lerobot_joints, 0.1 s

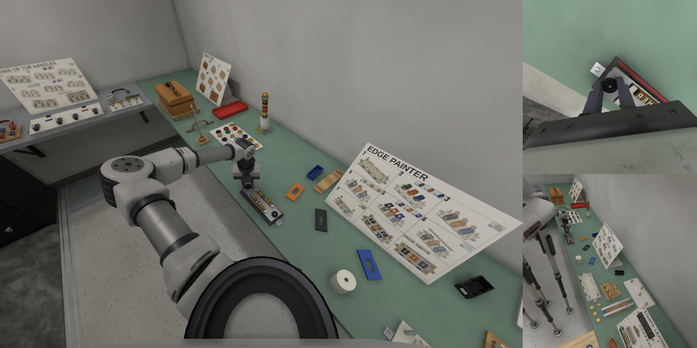R joints -54 96 111 101 89 68 134, 739 62 39, 1 0 -100, 2 -100 0, 25. Torso joints 673. Base. Head 0 49. Camera 248 0 682, 66 0 -75, 0 -100 0
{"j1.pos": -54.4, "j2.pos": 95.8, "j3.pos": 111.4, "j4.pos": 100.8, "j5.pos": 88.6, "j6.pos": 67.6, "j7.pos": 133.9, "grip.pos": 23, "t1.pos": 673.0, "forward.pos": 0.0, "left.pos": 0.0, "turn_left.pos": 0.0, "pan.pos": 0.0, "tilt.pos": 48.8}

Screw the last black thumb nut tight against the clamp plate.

{"j1.pos": -54.4, "j2.pos": 95.6, "j3.pos": 111.1, "j4.pos": 100.7, "j5.pos": 88.1, "j6.pos": 68.2, "j7.pos": 161.6, "grip.pos": 0, "t1.pos": 673.0, "forward.pos": 0.0, "left.pos": 0.0, "turn_left.pos": 0.0, "pan.pos": -0.1, "tilt.pos": 48.8}
